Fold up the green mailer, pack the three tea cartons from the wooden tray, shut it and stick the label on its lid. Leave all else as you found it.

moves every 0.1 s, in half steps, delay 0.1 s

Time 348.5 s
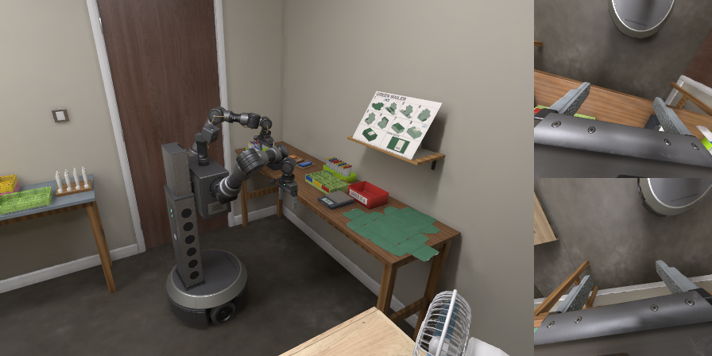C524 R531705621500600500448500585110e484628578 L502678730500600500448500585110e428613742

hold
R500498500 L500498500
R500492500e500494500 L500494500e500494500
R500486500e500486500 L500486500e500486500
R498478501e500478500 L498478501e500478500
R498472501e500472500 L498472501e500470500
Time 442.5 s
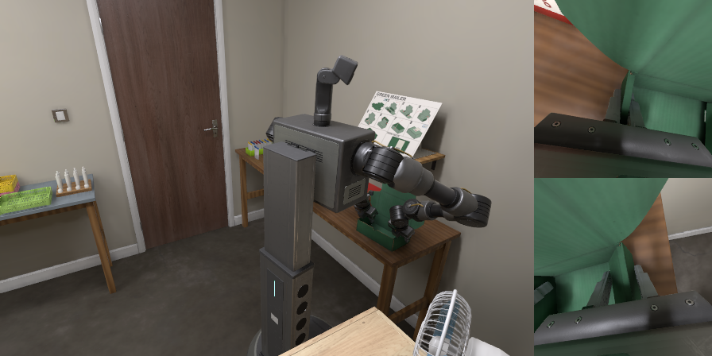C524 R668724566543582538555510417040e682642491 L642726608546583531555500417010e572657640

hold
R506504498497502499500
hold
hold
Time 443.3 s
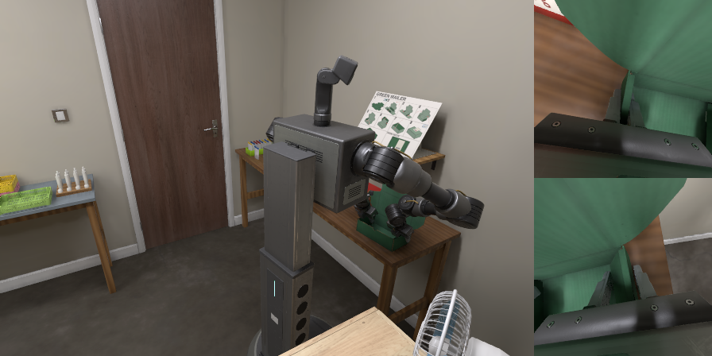C524 R669724565546582534555504416025e680645492 L642726608546583531555500416010e572656640

R512502488494500496500
R511504491494500496500
hold
hold
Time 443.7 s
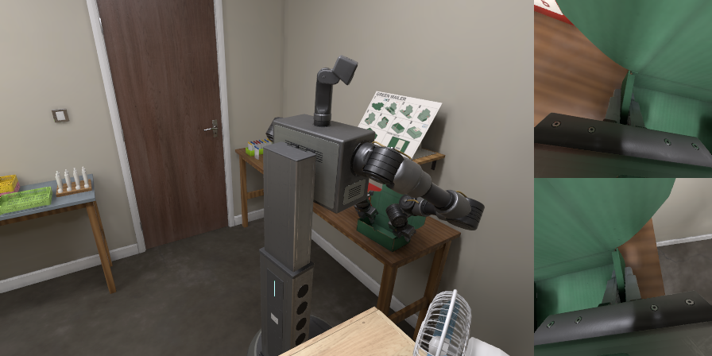C524 R670724563548582532554501416009e680646492 L642726608546583530555500416010e572657640

R503512501500500500497
R503516501
R503520501
R503524501
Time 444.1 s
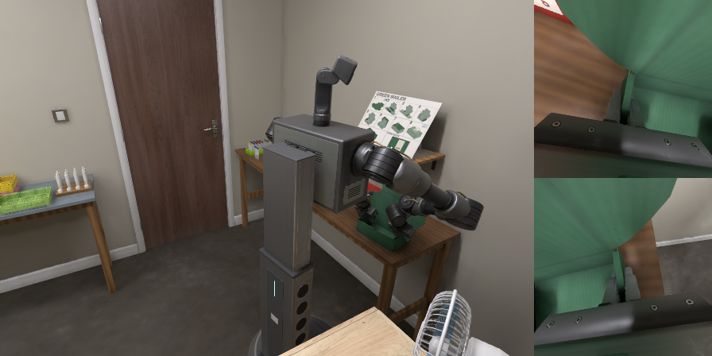C524 R670724563548582532554500416009e679646492 L642726608546583530555500416010e572656640

R503528501500500500508
R503532501
R503522501500500500508
hold
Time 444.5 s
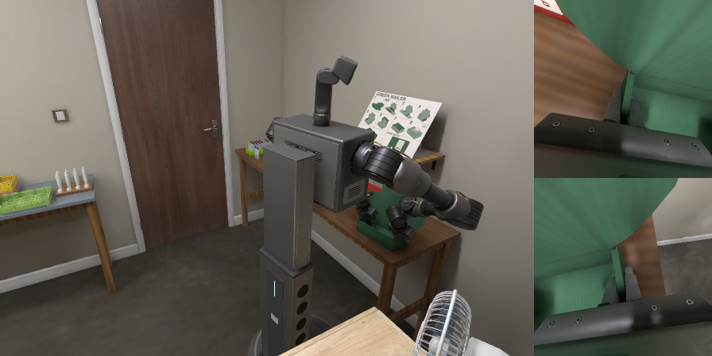C524 R670726563546583531555501416010e680646492 L642726608546583530555500416010e572656640

hold
hold
R505512502502500495534 L502510499505500496531
R505508502 L502506499
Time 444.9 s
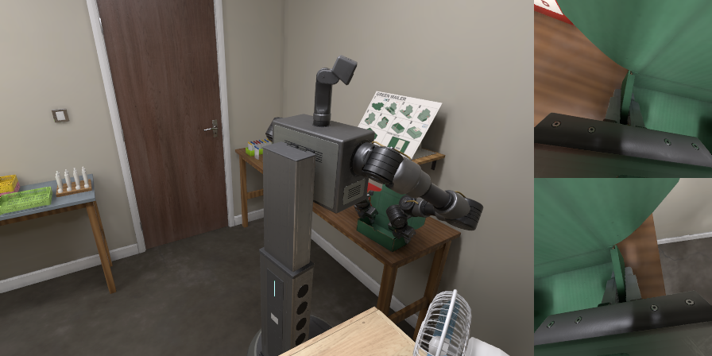C524 R670726563546584530554500416024e679646492 L642726608546583530555500416010e572656640

R505502502 L502504499
R504492505506498498500 L502496499500500496500
R503458501512496519500 L498464496478502499500e481486532
R497422499517492541500 L493426499455506502500e468472557
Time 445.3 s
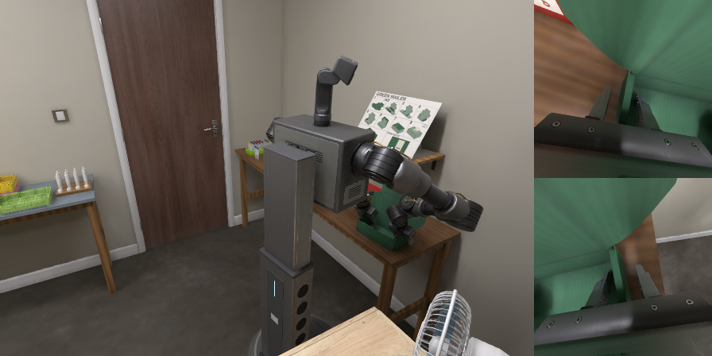C524 R671724562541585532554505416044e681644489 L642724607546585525555495416041e571656642

R483404501513482547500 L481404510450506504500
R468412501505470537500 L466408521456506504500e459448578
R453432507496454517500 L449422539475504502500e461426586
R444452511488440498500 L437438557e454416587
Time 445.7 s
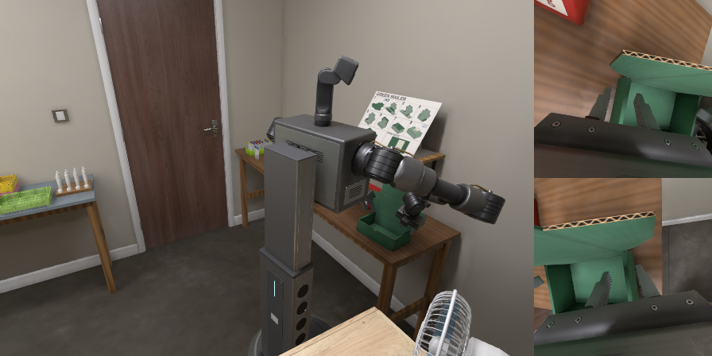C524 R665707562513591540566522428044e687630482 L636706611545589499552473419041e563646658

R436462514485432489500 L430446565496500502500e447414581
R436464514484430487500 L429450563e438428570
R438468518486430487500 L450466541
R441472521486430488500 L478486516
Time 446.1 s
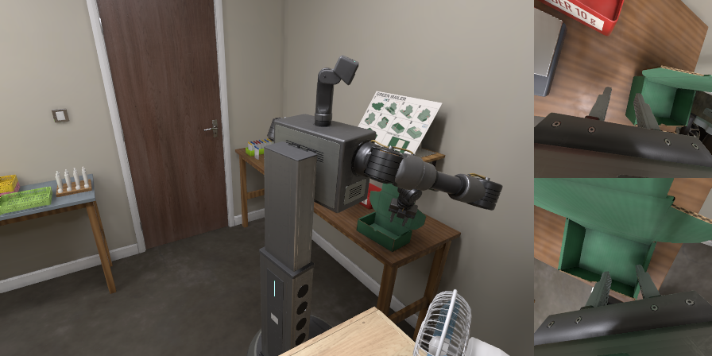C524 R653700566503594534593510465044e689624495 L623697623545590498552472419041e553632671

R444482526489430489500
R449490534492430492500
R449496539493430494500e489480572
R450494541495430493500e488468575
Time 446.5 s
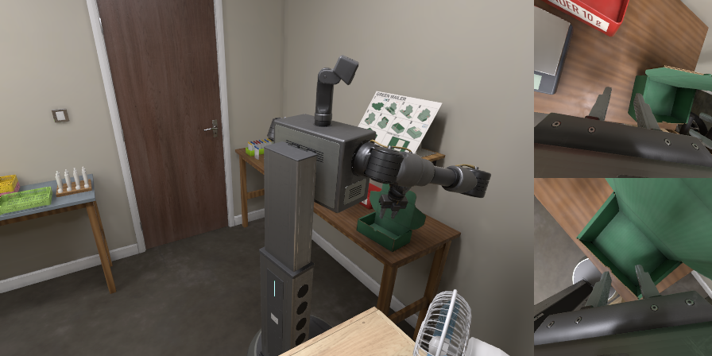C524 R642697572494596527599503513044e688620510 L623696623544590498552472419041e553632671

R450496541495428493500e483470577
R453496537496432495500
R469498524497456497500
hold
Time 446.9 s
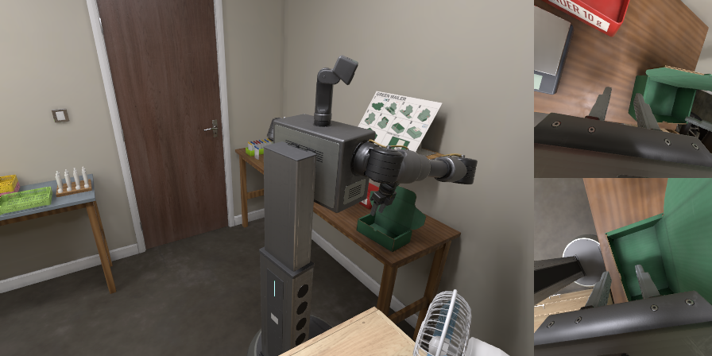C524 R633696579487597520584500554044e684616523 L623696623544590498552472419041e553632671

R500500500
R502500499
hold
hold
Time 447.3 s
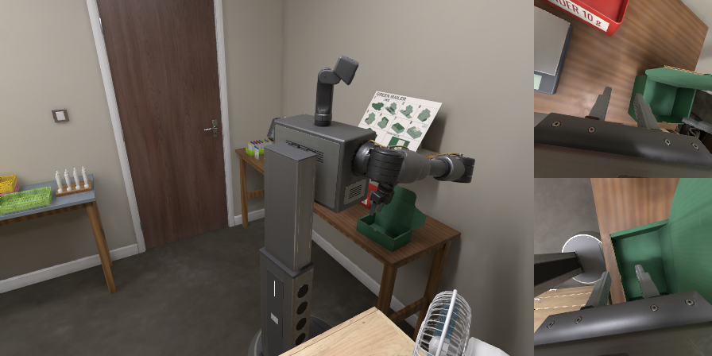C524 R633696579487597520584500554044e684616523 L623696623544590498552472419041e553632671

hold
R497500499 L498500501
hold
hold
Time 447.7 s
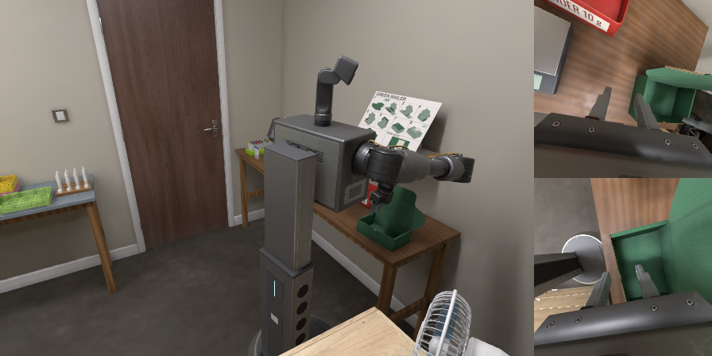C524 R633696579487597520584500554044e684616524 L623696623544590498552472419041e552632671

hold
hold
B500500505
B500500513
B500500524
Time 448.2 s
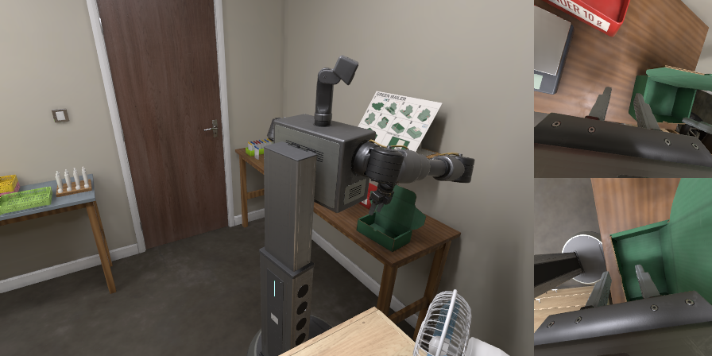C524 R633696580487597520583500555044e684616526 L622696624544590498553472420041e550632671

L497500503 B500500533
R497500503 B500500541
B500500549
B500500556
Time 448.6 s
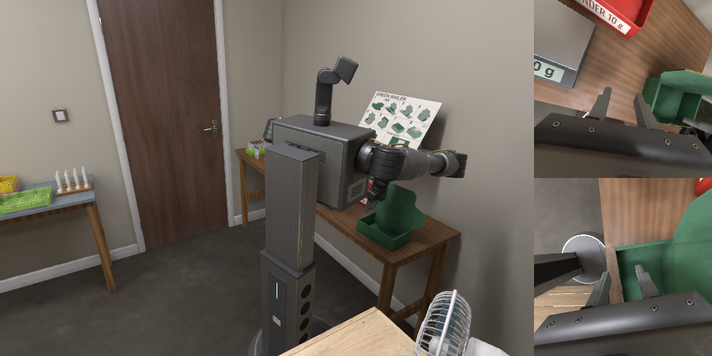C524 R626696589485597518577500564044e683616543 L611696632544590503561472426041e532632671

R500500500500498500500 B500500563
L497500499 B500500568
R498500501 B500500572
B500500577
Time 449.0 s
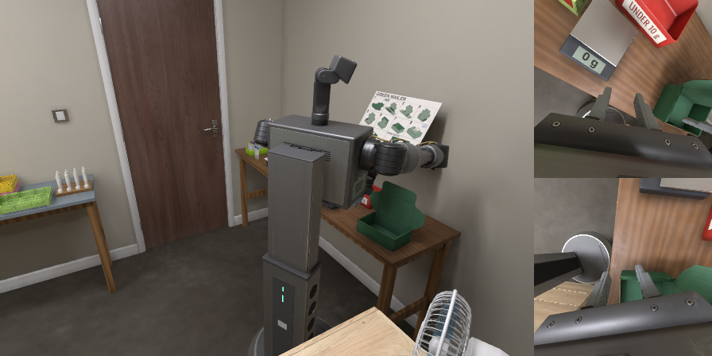C524 R613696604481597515562500578044e677616571 L589696643543590512575472440041e503632665

B500500579
B501500580
B501500579
B500500579
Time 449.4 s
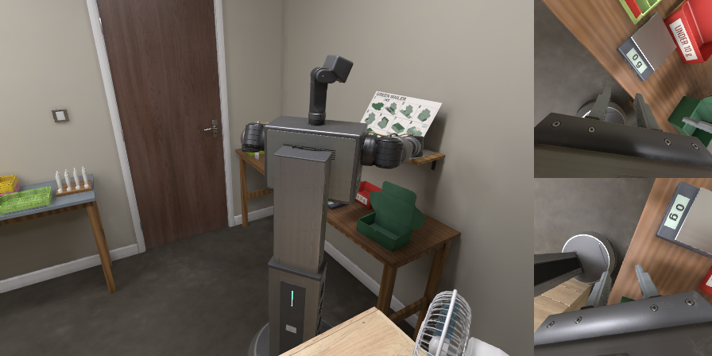C524 R592696618478597510542500591044e662616602 L560696650539590522587472459041e471632651

B500500577
R499498498 B500500573
B500500569
B500500564
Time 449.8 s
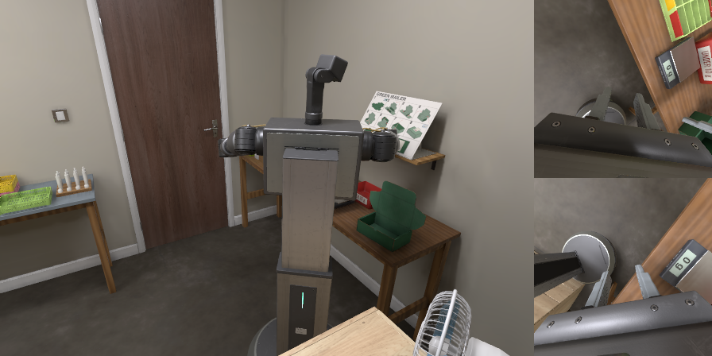C524 R569696627477597504519500598044e642616626 L531697650533590530594472481041e445632631

B500500557
R502500499 B500500550
B501500543
B501500533
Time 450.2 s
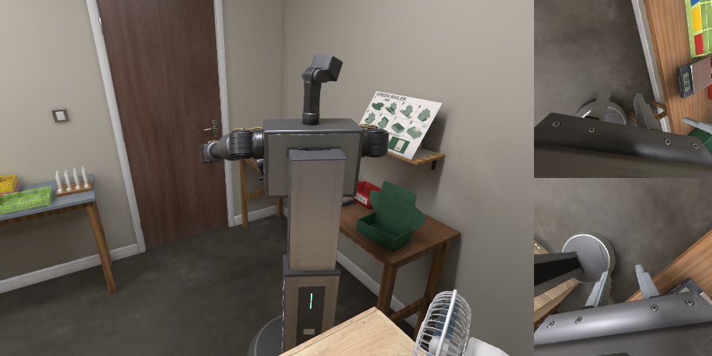C524 R552696629476597500503500600044e626616640 L510697646527590535596472497041e430632614

L503500501 B500500525
R503500501 B500500515
R504500498 L504498500 B500500506
B504500503
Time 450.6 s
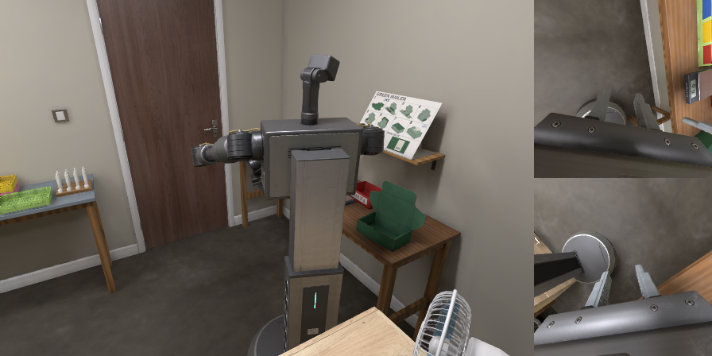C524 R546696630476597499496500600044e620616645 L503697644525590537596472503041e426632608

B511500505
R502500504500502500500 B519500511
B527500516
B534500521
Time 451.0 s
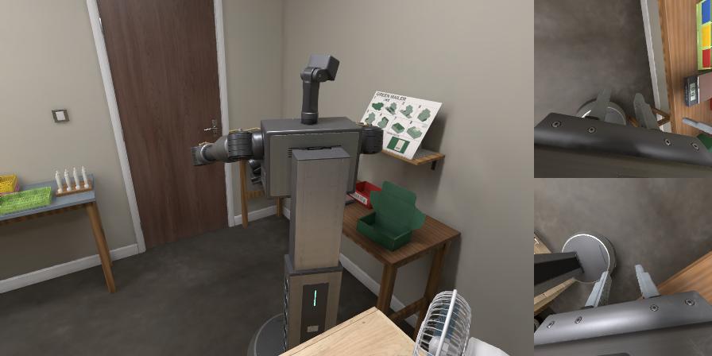C524 R544696635476597499495500600044e616616654 L501696648524590537596472505041e423632613

R497502503 L497502503 B541501524
B547501528
B553501530
B557502532
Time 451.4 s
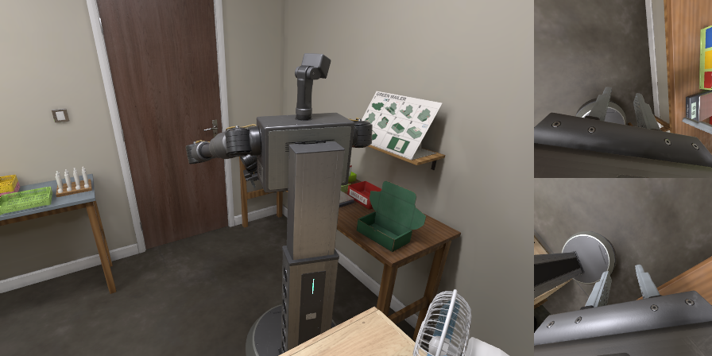C524 R533696654476597497487500599044e603616679 L488696664521590539595472512041e413632623

R498500501 L498502501 B562502535
B565502535
B568502537
B569503539
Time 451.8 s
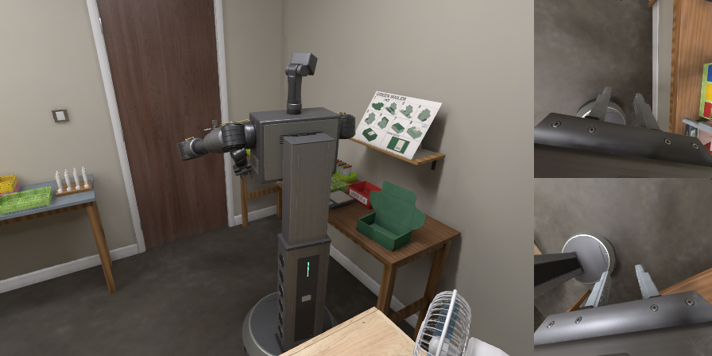C524 R514696679477597494477500597044e580616713 L469696684517590541593472522041e399632635

B570503539
B570503537
B568502536
B567502536
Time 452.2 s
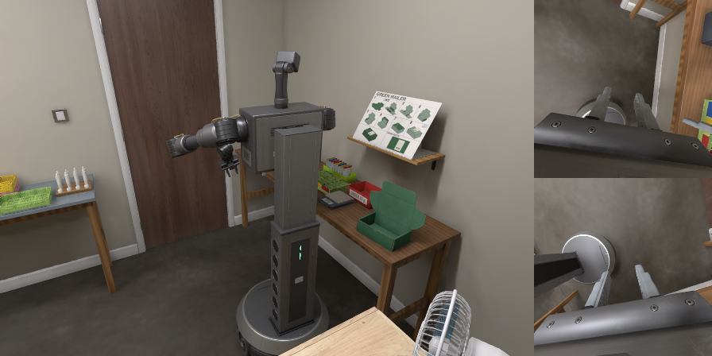C524 R491696705478597491465500594044e552616746 L445697705512590543590472534041e381632648

R500500500 B564502535
B560502534
B556502531
B551502528
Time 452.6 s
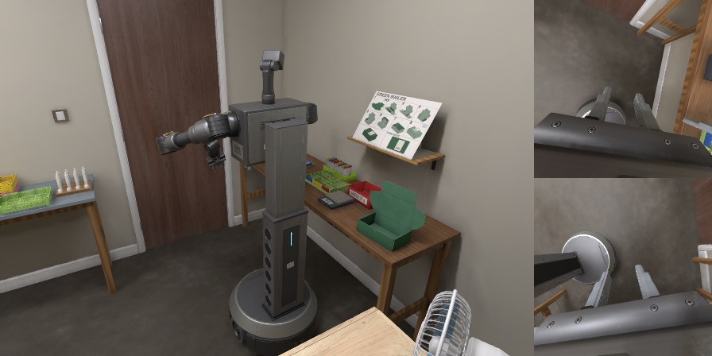C524 R467696726479597489455500589044e525616773 L422697721507590543586472543041e365632656

B545502524
B538501519
B531501515
R504498498 L504498498 B524501513
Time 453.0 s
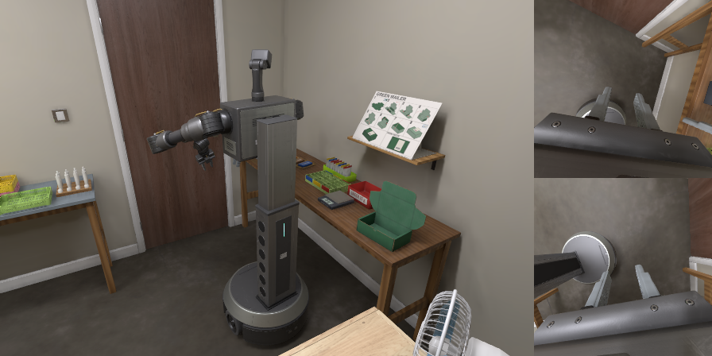C524 R450696739480597488449500586044e506616788 L405697730504590544583472549041e354632661

B516501509
B509501504
hold
hold
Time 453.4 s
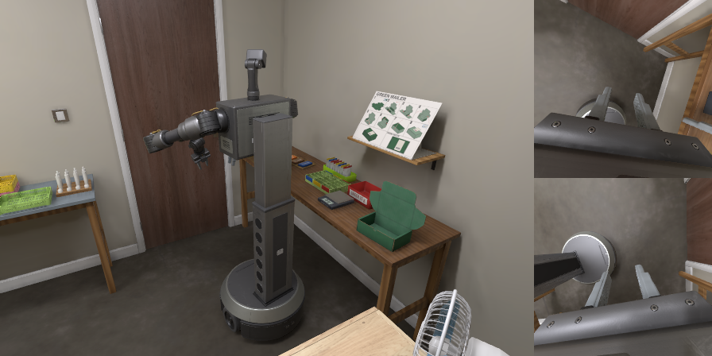C524 R444696742480597487447500585044e501616792 L400697733503590544581472551041e351632663

hold
hold
hold
R534502540500530500523 B500500500
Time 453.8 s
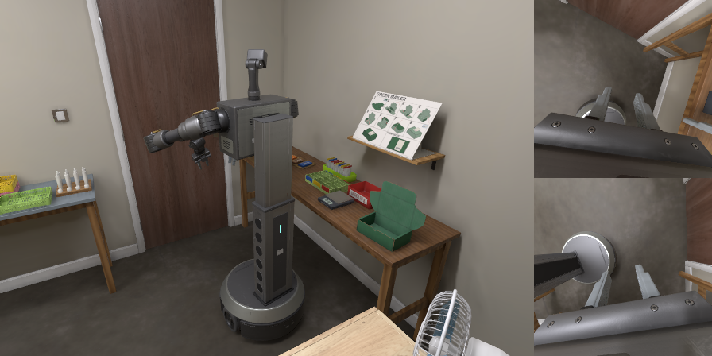C524 R445696742480597487447500585044e501616792 L401696732503590544581472551041e351632663

R570502579500560500500
R592502600500574500500
R596504603500576500500
R592504600500576500500
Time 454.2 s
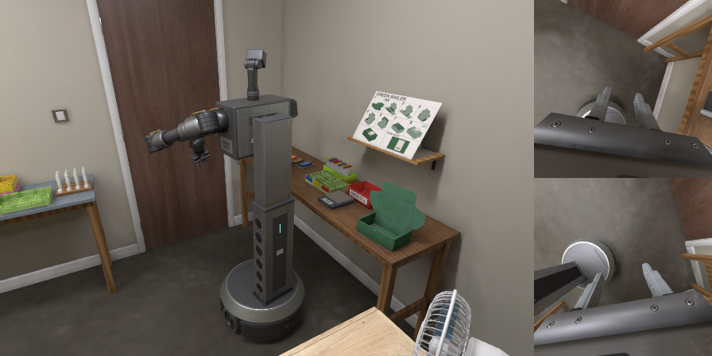C524 R458697757477597496483500599067e523616798 L401696733503590544582472551041e351632663

R590504599500576500500
R589502597500576500500e613484504
R592504600502576499500e607478500
R595504601502576499500
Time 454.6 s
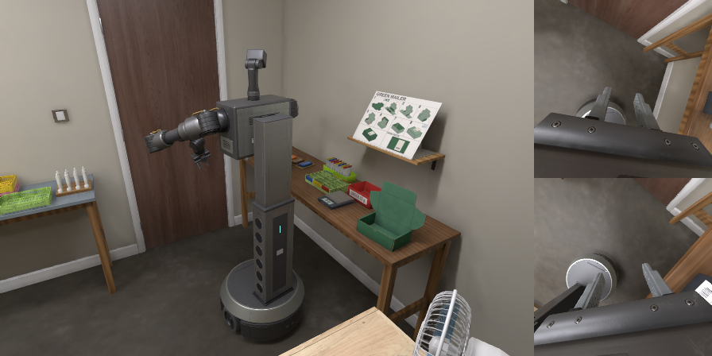C524 R476697777478597508536501593067e546613799 L400697732503590544581472551041e351632663

R594504599500574500500
R594504599500576500500
R594502599500576500500
R595502596502576499500
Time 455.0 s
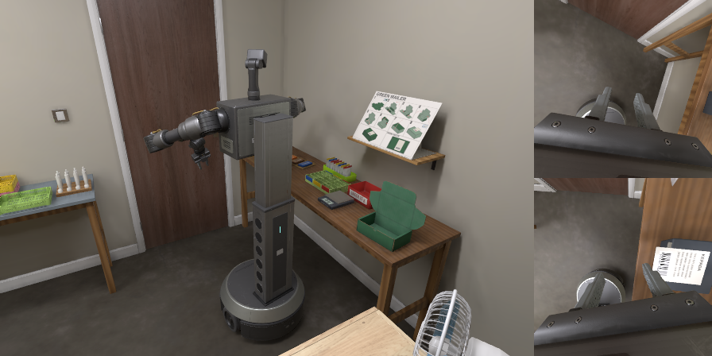C524 R496698797485597518578501562067e564611796 L401697733503590544582472551041e352632663

R595502596502576499500
R595504596502574499500
R596504598500576500500e532486489
R597504596500576500500
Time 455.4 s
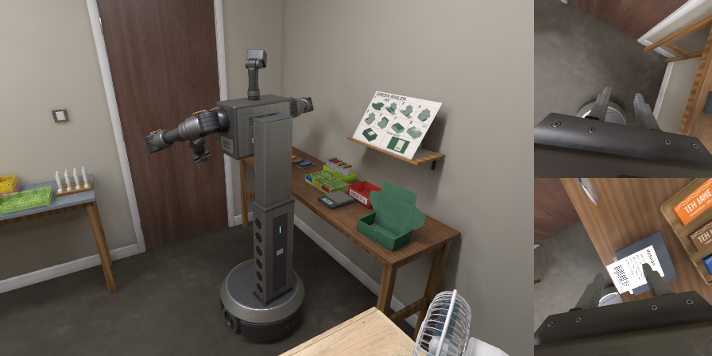C524 R515699817496597524599500514067e574609792 L401697732503590544581472551041e352632663

R594502595500576500500
R594502593501574497500
R596502594501576497500
R593504591502574499500
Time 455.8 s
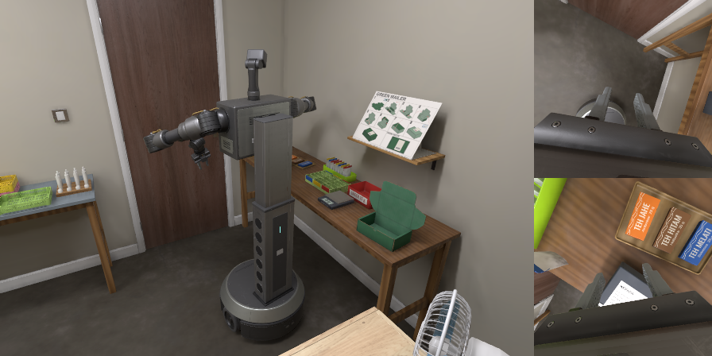C524 R534700836509597522592500462067e575608792 L401696732503590544581472551041e351632663

R586512585502568499500
R567532565502550499500
R542556543500530500500
R524578525500514500500
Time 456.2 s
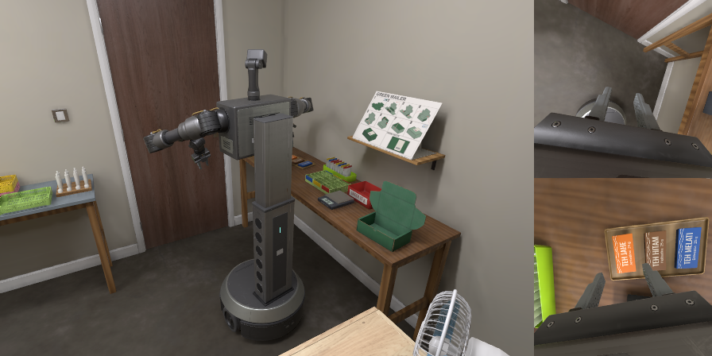C524 R550704851517597516569500427067e568612794 L401697733503590544582472551041e351632663

R513584514
R504558505
hold
R497502499502498499500
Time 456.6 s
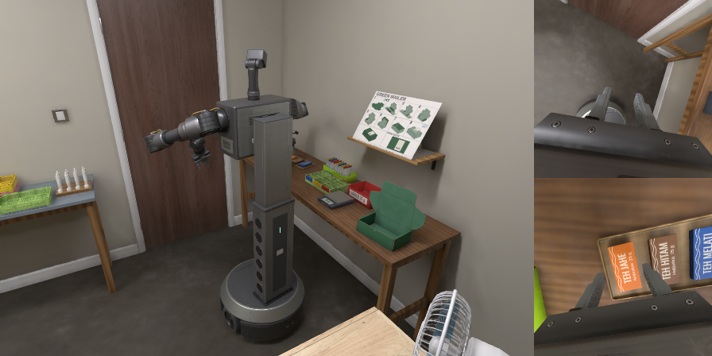C524 R553717854518597515565500424067e562619794 L400697733503590544582472551041e351632663

hold
hold
R505530502
R509556505
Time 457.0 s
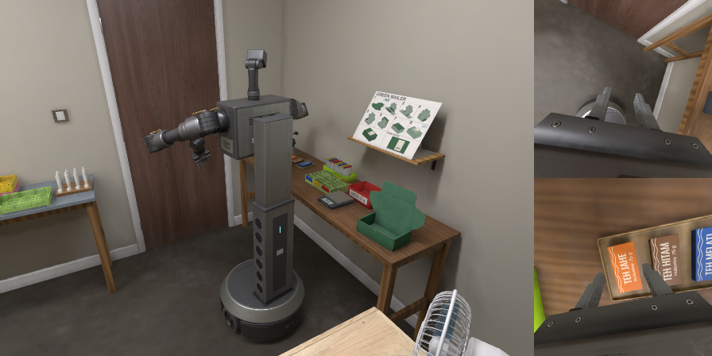C524 R553717853518597516566500425067e562620794 L400696732503590544582472551041e351632663

R509556505
R504538505
R503520501
hold
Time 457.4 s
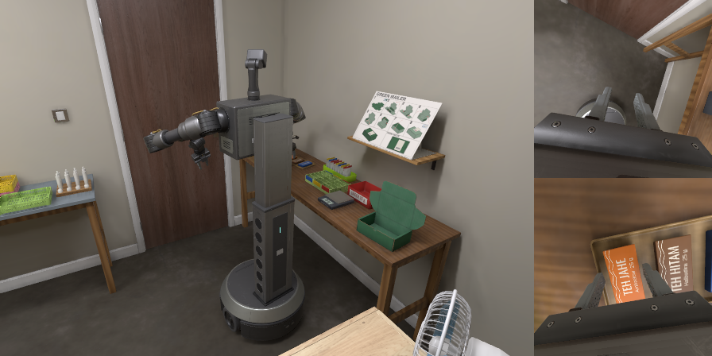C524 R554727854518597516566500425067e556627794 L400697733503590544582472551041e351632663

hold
hold
hold
hold
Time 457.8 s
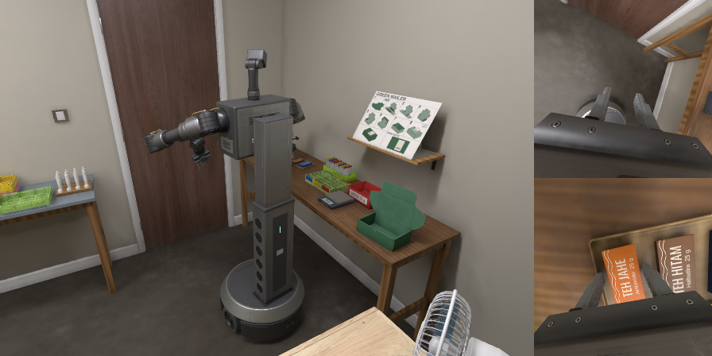C524 R555728854518597516566500425067e556627794 L401697733503590544582472551041e352632663

R500498500
hold
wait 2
R500498500500500500497
hold
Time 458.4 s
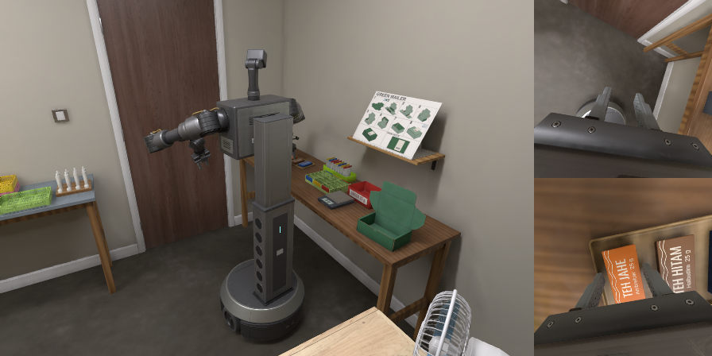C524 R555727854518597516566500425067e557627794 L401697733503590544581472551041e352632663

hold
R500500500500500500497
hold
R500500500500500500497
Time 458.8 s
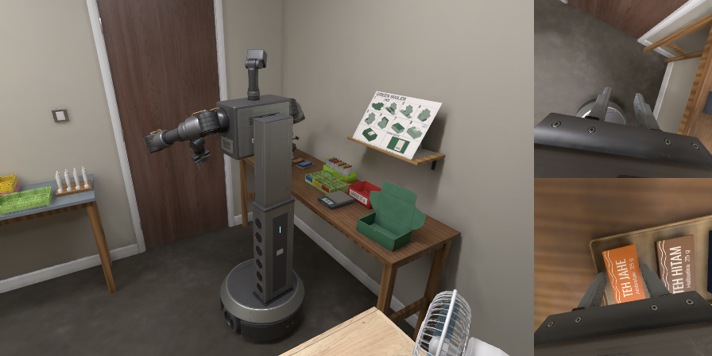C524 R555727854518597516566500425061e556627794 L400697732503590544581472551041e352632663

hold
R500500500500500500497
hold
R500500500500500500497
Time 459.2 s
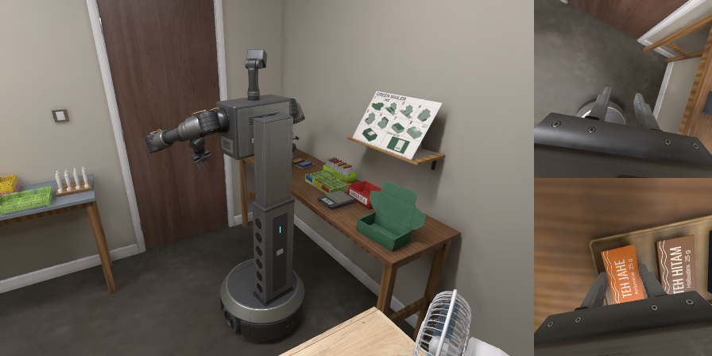C524 R555727854518597516566500425054e556627794 L400697732503590544581472551041e352632663

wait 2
R501488497
R501466497
R510458487
R523468468500502500500e562464493
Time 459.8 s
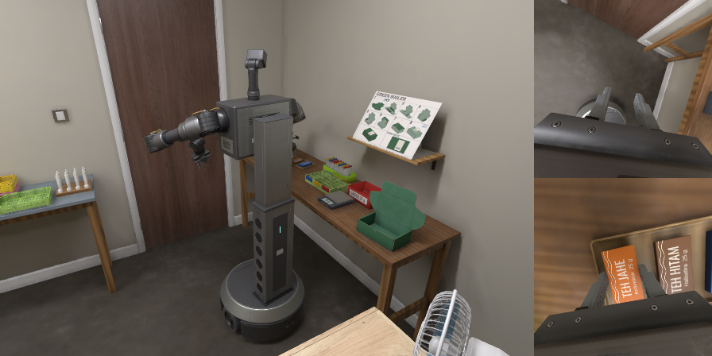C524 R555723854518597516566500425054e561623794 L400697733503590544581472551041e352632663

R540484451500504500500
R549494440500504500500
R550502438498504501500
R545504442498504501500
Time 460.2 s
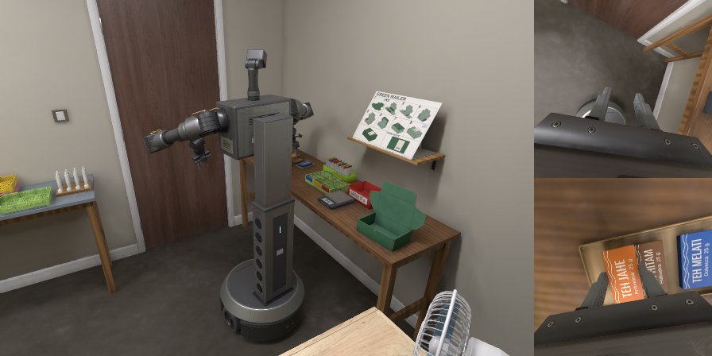C524 R563720844519597516564500423054e577618789 L401697732503590544582472551041e351632663

R532510458
R515516479500502500500
R504518494
hold
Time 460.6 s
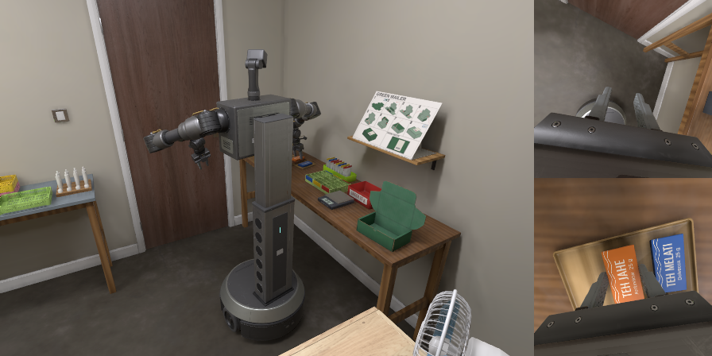C524 R568723837519597516563500422054e582618787 L401696732503590544581472551041e351632663

hold
R500500500
hold
R500500500500500500513
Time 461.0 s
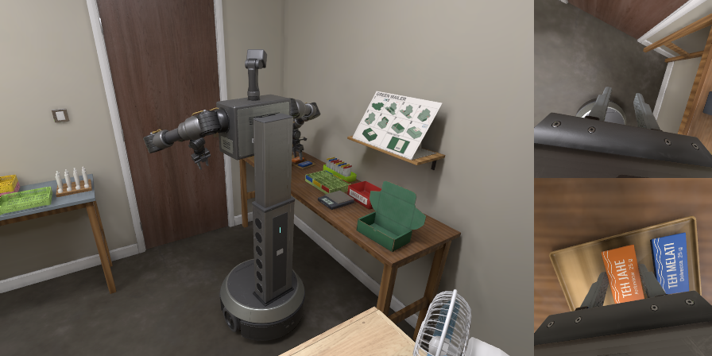C524 R568724837519597515563500422054e581618787 L401697732503590544582472551041e351632663

hold
hold
R500498500
hold
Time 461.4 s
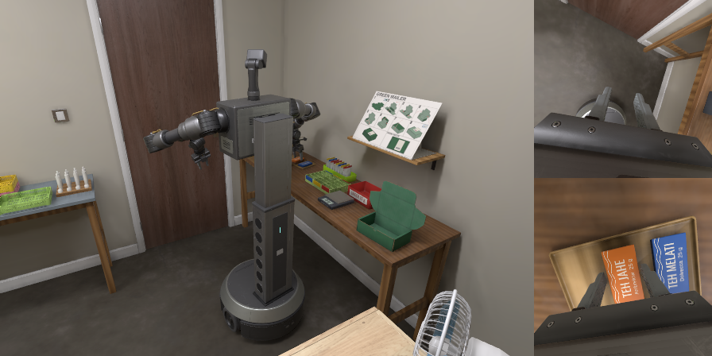C524 R568724837519597515563500422067e581618787 L400697733503590544582472551041e351632663

hold
hold
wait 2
R500506500
R500514500
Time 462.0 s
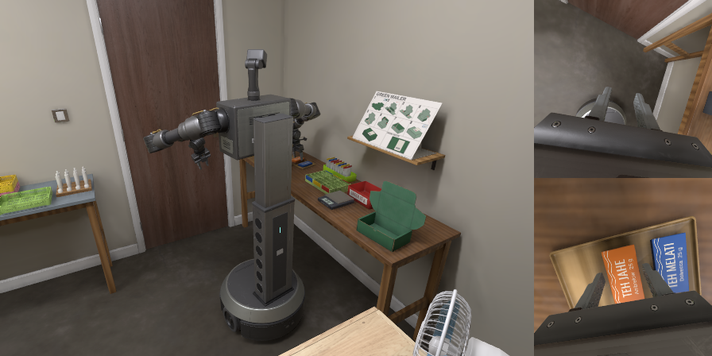C524 R568724837519597515563500422067e581618787 L401697732503590544582472551041e351632663

R499518498
R499518498
hold
R500504500
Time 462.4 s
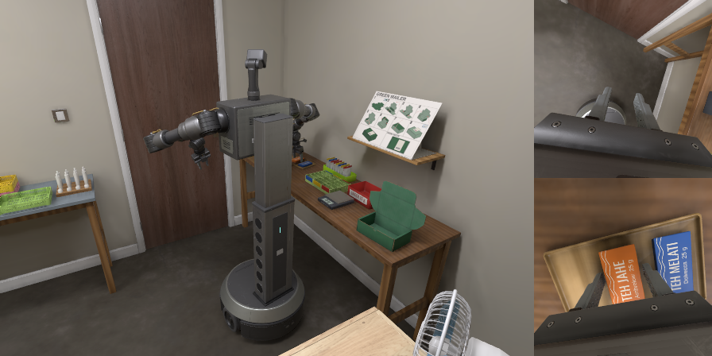C524 R568727837519597515563500422067e580620787 L400697733503590544581472551041e351632663

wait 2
R500500500500500500497
R500500500500500500496
hold
R500498500500500500497
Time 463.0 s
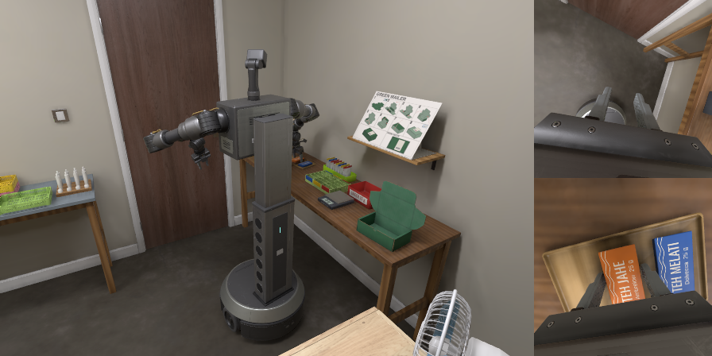C524 R568727837519597515563500422063e580620787 L400697733503590544581472551041e351632663

hold
R500500500500500500497
R499500498
R499500498500500500497
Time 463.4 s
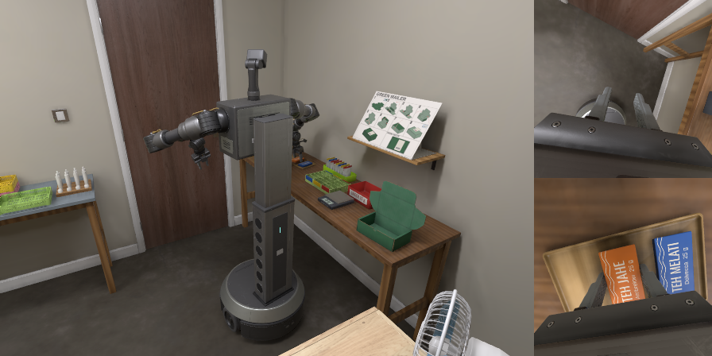C524 R568727837519597515563500422057e580620787 L400697732503590544581472551041e351632663

hold
R500500500500500500497
R500496500
R500478500
R503460497500500500496
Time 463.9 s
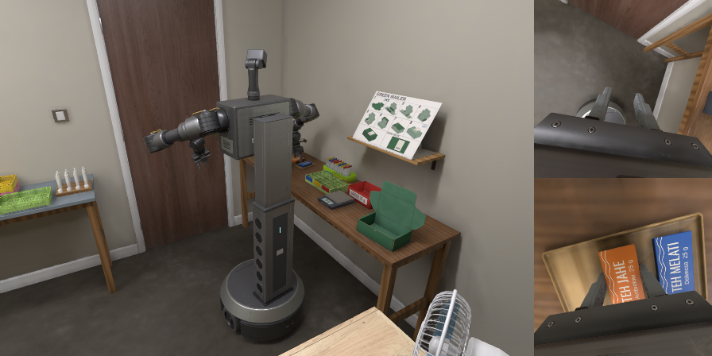C524 R568727837519597515563500422054e581620787 L400697733503590544581472551041e351632663

R517460480500502500508
R532474463
R545490446500504500500
R549498440
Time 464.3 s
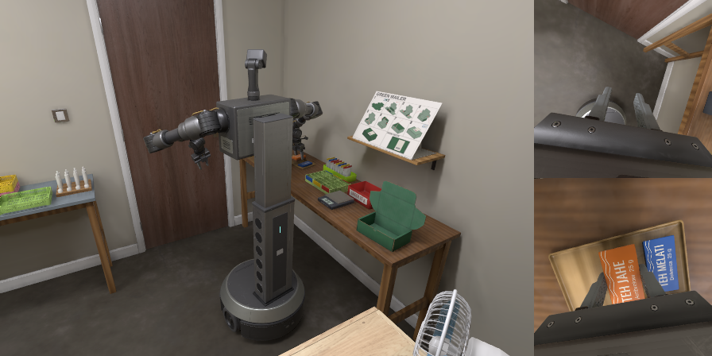C524 R572721832519597515562500422054e589614783 L400697733503590544581472551041e351632663

R546502446500504500500
R539506453500504500500
R524514470
R510518487
